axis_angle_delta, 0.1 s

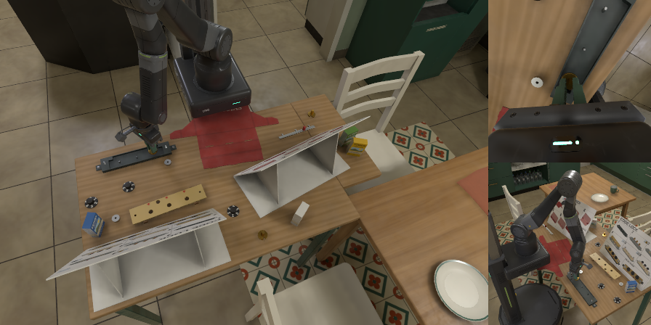R 253 -312 845, 0 -1 -100, -86 -50 0, 11. Base. Camera 967 -253 1770, -49 23 -84, 36 93 4

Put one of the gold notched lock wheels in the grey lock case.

position: 0.1 0.0 -0.7; rotation: 0.22 0.19 -0.96 0.2; gripper: 0.0
base: 0.0 0.0 0.0
